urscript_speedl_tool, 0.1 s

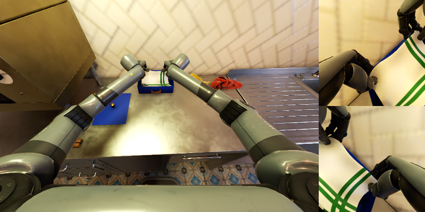R 56 452 661, -6 97 25, -25 -26 93, 3, tips 16 45 120, 25 64 124, 6 64 125, -14 57 121. L -112 448 656, 4 96 26, -15 27 -95, 0, tips 20 -43 121, 25 -61 125, 6 -59 125, -13 -53 121. Base. Head 0 52. Camera 1465, 0 78 62, 100 0 0

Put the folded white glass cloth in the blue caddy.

speedl(in_tool([-0.025, 0.087, 0.131, 0.00, 0.00, 0.00]), a=5) # right
rq_move(255) # right
set_thumb([0.000, 0.000, 0.000]) # right
set_index([0.000, 0.000, 0.000]) # right
set_middle([0.000, 0.000, 0.000]) # right
set_ring([0.000, 0.000, 0.000]) # right
speedl(in_tool([-0.028, -0.088, 0.128, 0.00, 0.00, 0.00]), a=5) # left
rq_move(255) # left
set_thumb([0.000, 0.000, 0.000]) # left
set_index([0.000, 0.000, 0.000]) # left
set_middle([0.000, 0.000, 0.000]) # left
set_ring([0.000, 0.000, 0.000]) # left
set_base([0.000, 0.000, 0.00])
set_head([0.00, 0.00])
